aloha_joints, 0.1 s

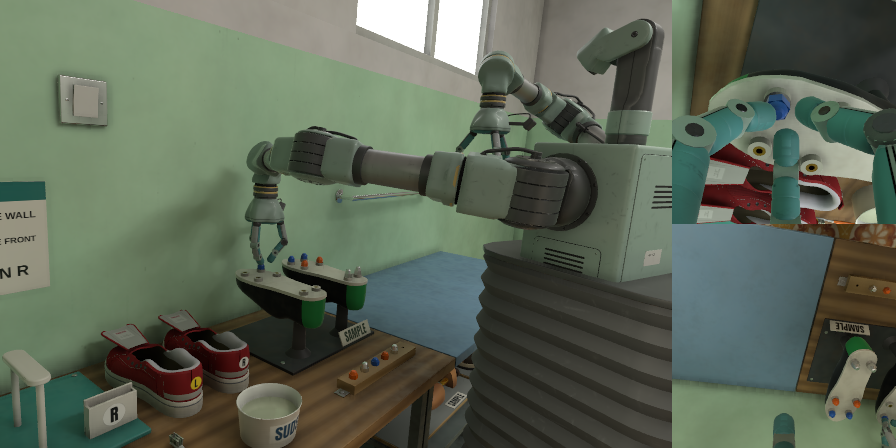R joints 116 21 -74 105 -109 135 131, 379 -59 444, 0 0 -100, 0 100 0, 142, tips 0 -82 147, 71 41 147, -71 41 147. L joints 98 41 -107 52 -110 101 -132, 619 421 198, 0 0 -100, -33 -94 0, 14, tips 0 17 146, 10 -9 147, -14 -6 147. Torso joints 366. Base. Camera -408 834 483, 84 -51 -17, -50 -86 6
[1.702, 0.714, -1.866, 0.899, -1.912, 1.765, -2.298, 0.10, 0.000, 0.017, 0.146, 0.010, -0.009, 0.147, -0.014, -0.006, 0.147, 2.022, 0.375, -1.299, 1.831, -1.911, 2.353, 2.286, 1.00, 0.000, -0.082, 0.147, 0.071, 0.041, 0.147, -0.071, 0.041, 0.147, 0.366, 0.000, 0.000, 0.000]

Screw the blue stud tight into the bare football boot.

[1.730, 0.823, -1.803, 1.222, -1.997, 1.807, -1.671, 0.17, 0.000, 0.020, 0.145, 0.017, -0.012, 0.147, -0.018, -0.009, 0.147, 2.022, 0.374, -1.300, 1.828, -1.911, 2.353, 2.285, 1.00, 0.000, -0.082, 0.147, 0.071, 0.041, 0.147, -0.071, 0.041, 0.147, 0.366, 0.000, 0.000, 0.000]
